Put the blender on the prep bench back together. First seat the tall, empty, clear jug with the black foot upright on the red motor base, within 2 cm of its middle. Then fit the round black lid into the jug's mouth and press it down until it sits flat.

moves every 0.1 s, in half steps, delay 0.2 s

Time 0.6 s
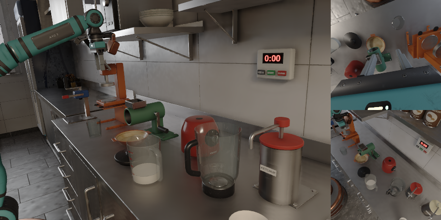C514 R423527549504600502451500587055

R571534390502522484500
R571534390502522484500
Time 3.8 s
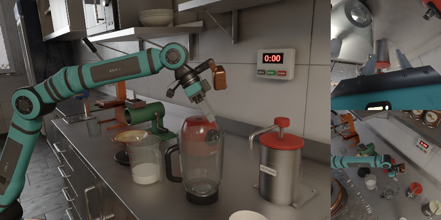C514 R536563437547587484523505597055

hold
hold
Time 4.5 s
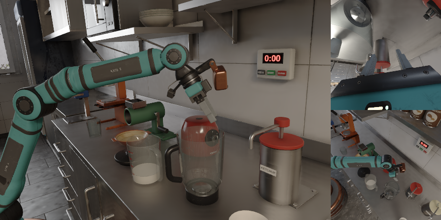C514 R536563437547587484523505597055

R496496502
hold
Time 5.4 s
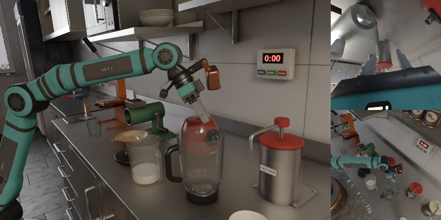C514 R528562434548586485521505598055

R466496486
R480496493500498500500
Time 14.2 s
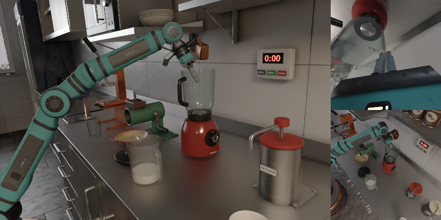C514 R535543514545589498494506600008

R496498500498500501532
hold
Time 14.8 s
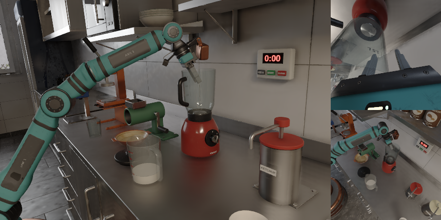C514 R535543514545590497494506600050

hold
R491474499500500500528
R482450499
R471420497
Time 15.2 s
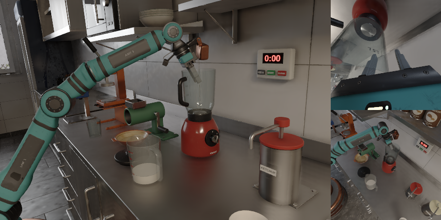C514 R535543513544590497494506600050

R460406493
R441412477501500497500
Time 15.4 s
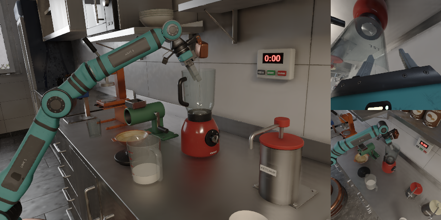C514 R534540513544590497494506600078

R421430457502502495500
R402454444504502494500
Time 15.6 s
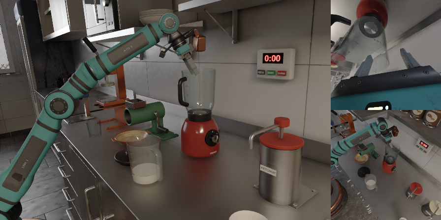C514 R531532513545589497494506600078

R396476438504502494500
R395502436504502494500
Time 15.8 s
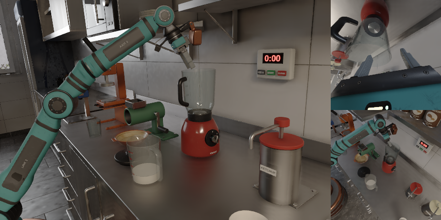C514 R526526510545589497494506600078

R393518437503502492500
R388532445503502492500
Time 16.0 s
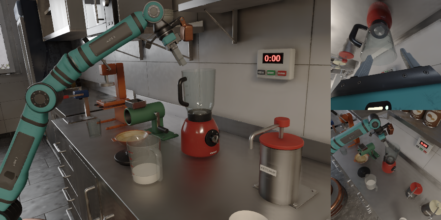C514 R516523504547588498495505600078

R387546452501502493500
R390564466502502495500
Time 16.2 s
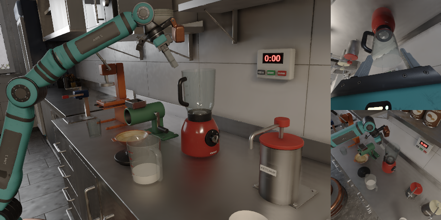C514 R508525499549587499495504600078

R395576473502502495500
R400584479
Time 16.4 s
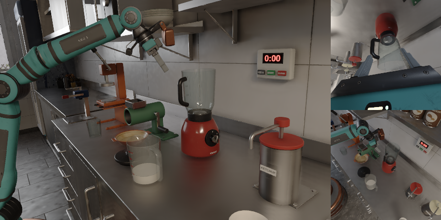C514 R498528495551586500496503600078

R402586485500502496500
R404590488501502497500
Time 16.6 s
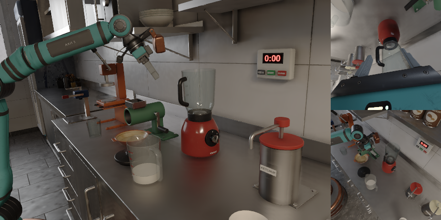C514 R489535492552585500497502600078

R405592490502500495500
R409594491503500497500
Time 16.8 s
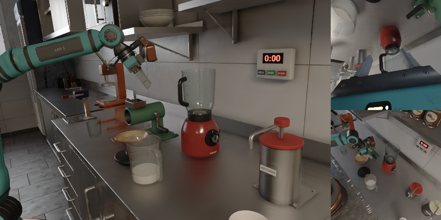C514 R481543490554584500497502600078

R415600490
R426606490501502497500
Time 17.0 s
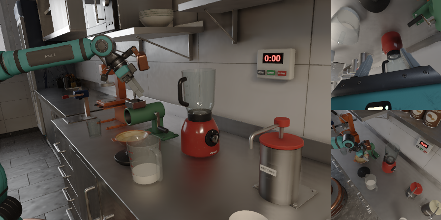C514 R473551490555584500498501600078

R440614491
R454620493
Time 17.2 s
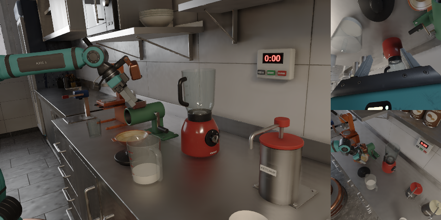C514 R465560489556583501498501600078

R470626495
R484620498500500500500
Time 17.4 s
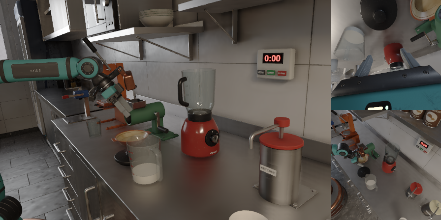C514 R459570488557582501498500600078

R496608500
R500586500
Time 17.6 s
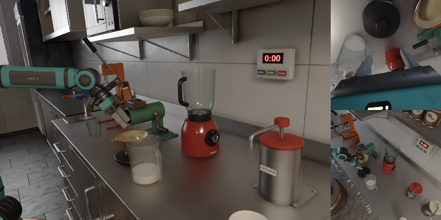C514 R456581487557582501498500600078

R502564499
R500540500
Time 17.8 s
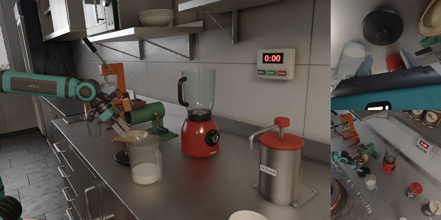C514 R456591487557582501498500600078

R500522500
hold
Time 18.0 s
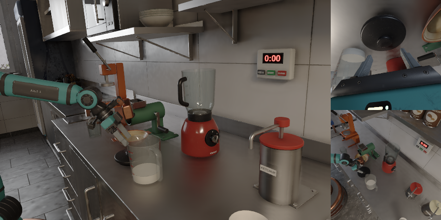C514 R456598487557582501498500600078

hold
hold
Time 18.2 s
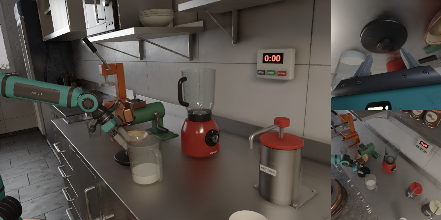C514 R457601487557582501498500600078

R506512500
R513528501
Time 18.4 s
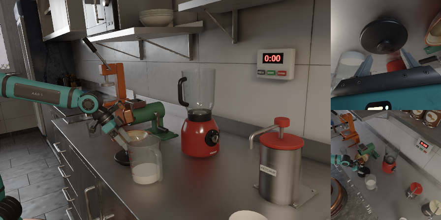C514 R457601487557582501498500600078

R518542501
R513544501
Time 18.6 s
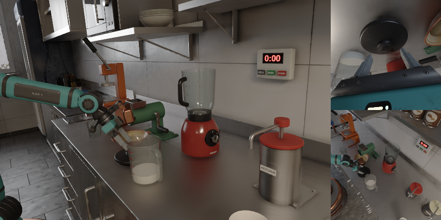C514 R457601487557582501498500600078

R506536500
R502522499
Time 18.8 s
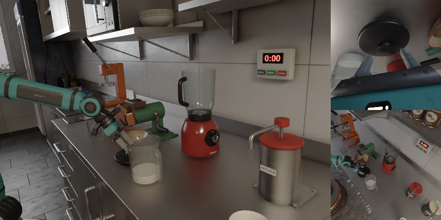C514 R459605487557582501498500600078

R498508501
R498502501
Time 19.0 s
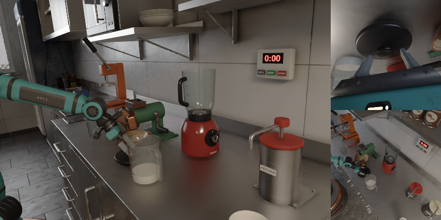C514 R460609487557583501498500600078

hold
R498502501500500500500
